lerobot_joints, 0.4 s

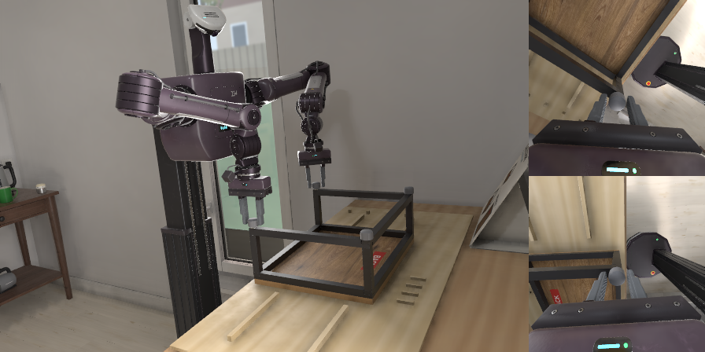R joints 108 58 -119 135 -73 -2 71, 331 -209 196, -1 1 -100, -100 -6 1, 36. L joints 111 57 -122 135 -72 -2 -74, 327 210 194, -1 0 -100, -86 -51 0, 36. Torso joints 855. Base. Camera 996 -1176 564, -53 83 -21, 85 52 -9
{"right_j1.pos": 108.5, "right_j2.pos": 57.9, "right_j3.pos": -119.2, "right_j4.pos": 134.5, "right_j5.pos": -73.4, "right_j6.pos": -2.0, "right_j7.pos": 70.5, "right_grip.pos": 33, "left_j1.pos": 110.8, "left_j2.pos": 56.8, "left_j3.pos": -122.3, "left_j4.pos": 135.3, "left_j5.pos": -72.0, "left_j6.pos": -2.2, "left_j7.pos": -74.4, "left_grip.pos": 33, "t1.pos": 855.1, "forward.pos": 0.0, "left.pos": 0.0, "turn_left.pos": 0.0}

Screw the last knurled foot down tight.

{"right_j1.pos": 110.8, "right_j2.pos": 56.4, "right_j3.pos": -121.9, "right_j4.pos": 134.6, "right_j5.pos": -72.0, "right_j6.pos": -1.8, "right_j7.pos": 23.4, "right_grip.pos": 33, "left_j1.pos": 108.6, "left_j2.pos": 57.5, "left_j3.pos": -119.8, "left_j4.pos": 135.1, "left_j5.pos": -73.2, "left_j6.pos": -2.6, "left_j7.pos": -26.7, "left_grip.pos": 33, "t1.pos": 855.6, "forward.pos": 0.0, "left.pos": 0.1, "turn_left.pos": 0.0}
